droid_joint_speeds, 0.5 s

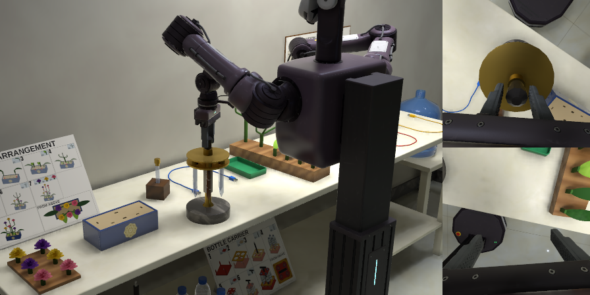R joints 120 61 -118 118 -82 12 124, 419 -275 273, 0 0 -100, 34 -94 0, 110. L joints 125 18 -129 102 -58 27 19, 480 88 274, 0 0 -100, -48 88 0, 40. Torso joints 760. Base. Camera -1034 1297 967, 72 -60 -35, -64 -77 0

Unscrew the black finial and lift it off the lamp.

[0.00, 0.00, 0.00, 0.00, 0.00, 0.00, 0.00, 0.00, -0.02, 0.02, 0.02, 0.00, -0.02, 0.00, -2.10, 0.63, 0.000, 0.000, 0.000, 0.000]
